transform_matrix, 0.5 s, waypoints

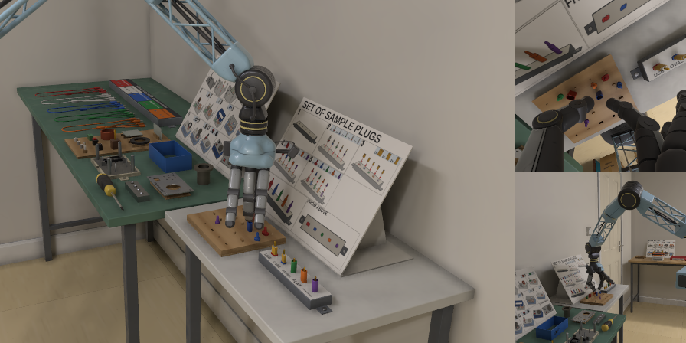R 733 92 72, -3 -7 -100, -35 -93 8, 20, tips 0 -23 175, 30 125 157, 0 21 178, -30 123 159. Camera 367 -1213 676, 26 90 -36, 96 -27 3
matrix: 0.935 -0.354 -0.031 0.733 -0.355 -0.932 -0.071 0.092 -0.004 0.077 -0.997 0.072; gripper: 0.020; thumb: 0.000 -0.023 0.175; index: 0.030 0.125 0.157; middle: 0.000 0.021 0.178; ring: -0.030 0.123 0.159

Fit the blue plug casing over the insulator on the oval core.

matrix: 0.933 -0.358 -0.031 0.733 -0.359 -0.931 -0.068 0.091 -0.004 0.075 -0.997 0.045; index: 0.030 0.124 0.157; ring: -0.030 0.125 0.157
